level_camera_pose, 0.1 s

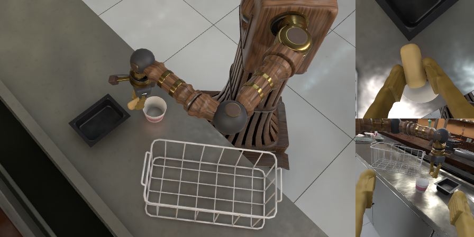R 74 1002 1084, -5 7 -100, -100 8 5, 100. L -83 1171 657, -10 99 -7, -33 3 94, 24. Camera 1291, 4 89 45, 100 -4 0
R519751521495507400400508505100 L479793414490599493467503594024

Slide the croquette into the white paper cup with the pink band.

L490793416501600499477501597022
